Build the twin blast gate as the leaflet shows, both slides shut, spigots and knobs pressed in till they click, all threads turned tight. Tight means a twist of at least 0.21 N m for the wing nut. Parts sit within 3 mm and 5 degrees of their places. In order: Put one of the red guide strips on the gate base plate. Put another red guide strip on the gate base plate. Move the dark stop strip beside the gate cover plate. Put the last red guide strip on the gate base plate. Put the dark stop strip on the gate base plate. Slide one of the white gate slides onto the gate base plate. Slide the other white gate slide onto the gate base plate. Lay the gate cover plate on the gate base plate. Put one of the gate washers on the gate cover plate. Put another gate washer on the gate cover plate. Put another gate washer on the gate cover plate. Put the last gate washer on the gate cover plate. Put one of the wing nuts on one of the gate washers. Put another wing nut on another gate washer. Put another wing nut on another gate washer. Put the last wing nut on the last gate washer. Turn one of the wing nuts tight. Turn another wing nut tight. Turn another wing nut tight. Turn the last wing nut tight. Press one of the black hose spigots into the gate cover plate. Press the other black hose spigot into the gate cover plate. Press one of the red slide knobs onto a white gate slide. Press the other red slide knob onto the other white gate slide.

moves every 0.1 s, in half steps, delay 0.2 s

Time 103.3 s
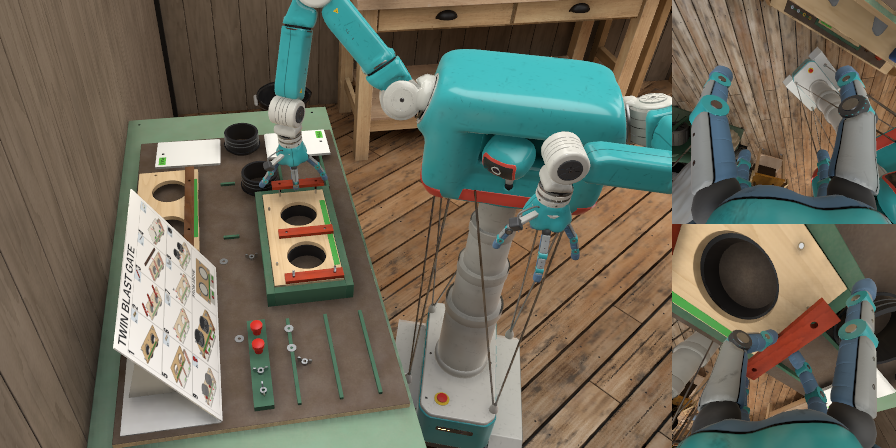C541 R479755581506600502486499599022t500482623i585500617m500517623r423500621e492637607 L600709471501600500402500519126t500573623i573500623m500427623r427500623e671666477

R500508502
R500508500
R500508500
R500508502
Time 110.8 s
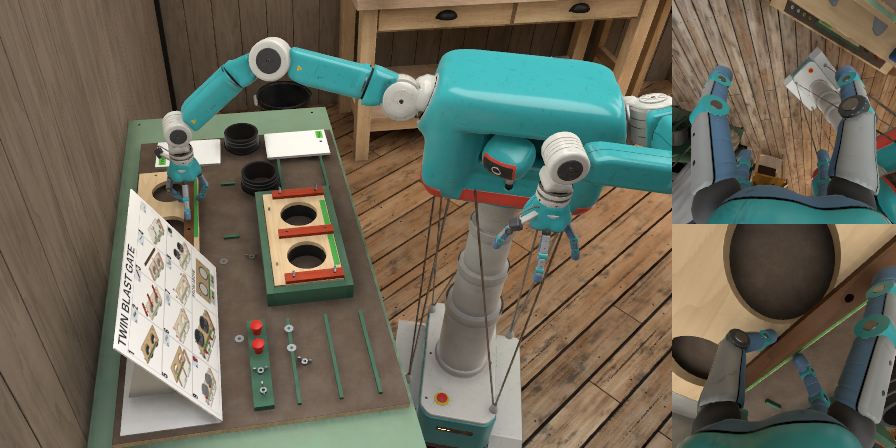C541 R408769580499600499599501515030t500481623i596500608m500524623r406500610e466675593 L600709471501600500402500519126t500573623i573500623m500427623r427500623e671666477

Rt500503498m500490496r501500501
Rt500504498m500489495
R500500500t500505498i496500503r501500500
Rt500506497i496500503m500489495r501500501
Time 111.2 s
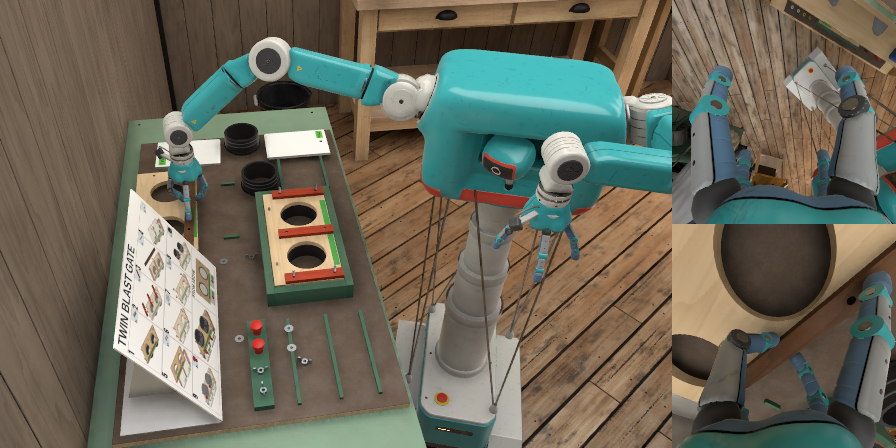C541 R408769580499600499599501515021t500484621i591500612m500518622r408500612e466675593 L600709471501600500402500519126t500573623i573500623m500427623r427500623e671666477

Rt500507497i495500503m500488495r501500501
Rt500508496i495500503m500487494r504500503
Rt500509496i495500503m500485493r502500502
Rm500484492
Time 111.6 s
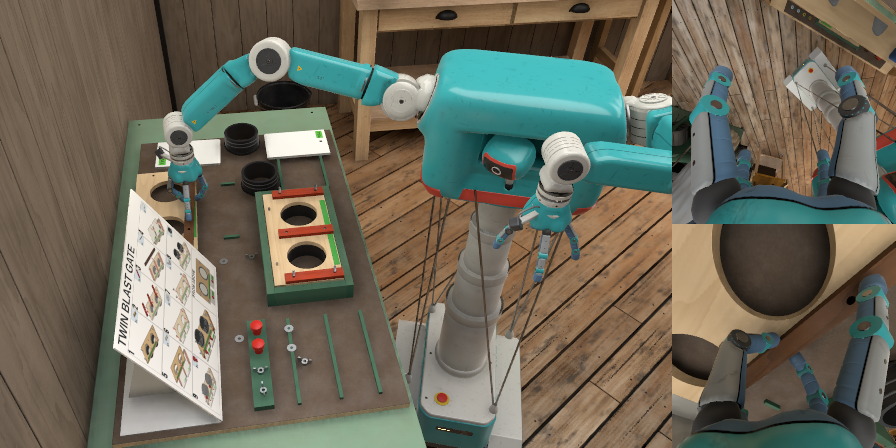C541 R408769580499600499599501515020t500485621i589500614m500518622r409500613e466675593 L600709471500600500402500519126t500573623i573500623m500427623r427500623e671666477

Rt500510495m500483491r502500502
R500492502t500511494m500481490
R500478502t500512494m500480490
R510462496t500513493i496500503m500480489
R530452484t500514492i495500503m500479488r502500501
R552452469t500516491m500477487r502500502
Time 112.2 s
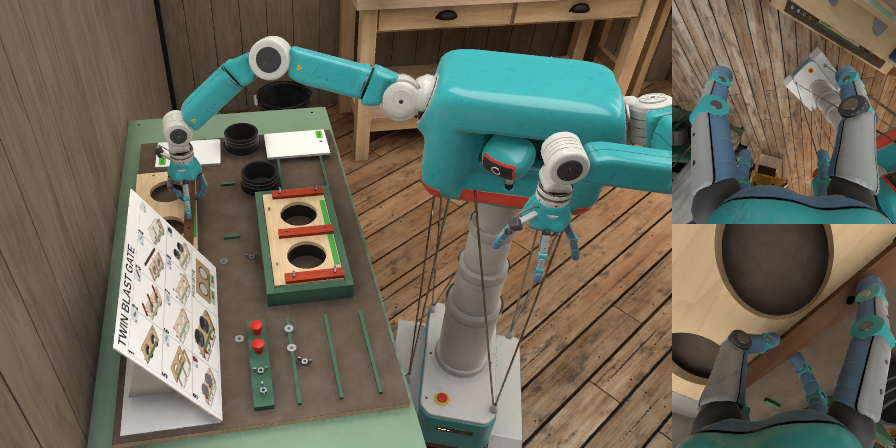C541 R408768580499600499599501515019t500485621i588500615m500517622r411500614e467674593 L600709471501600500402501519126t500573623i573500623m500427623r427500623e671666477

R573460455i494500504m500476486
R585472447t500517490m500475485r502500502
R593480445t500518489m500474483
R595486443t500519488i494500503m500473482r504500503
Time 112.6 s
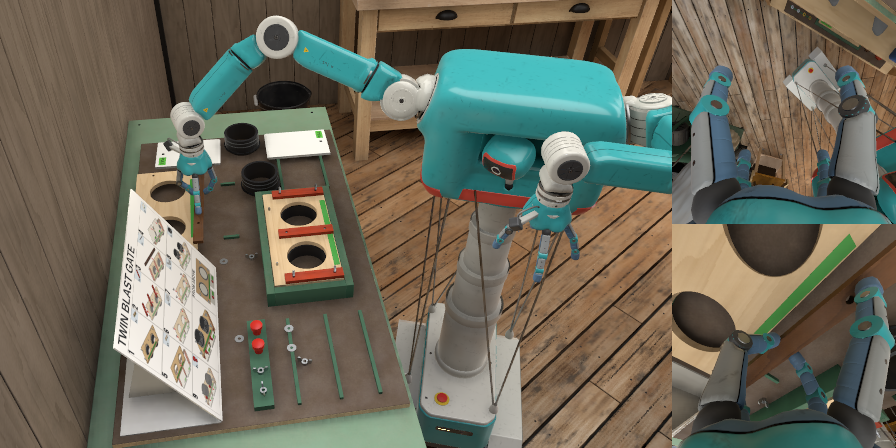C541 R418759574499600499599501515018t500485621i587500615m500517622r411500615e471662596 L600709471501600500402501519126t500573623i573500623m500427623r427500623e671666477

R595490443
R591494443
R589496445
R583498449
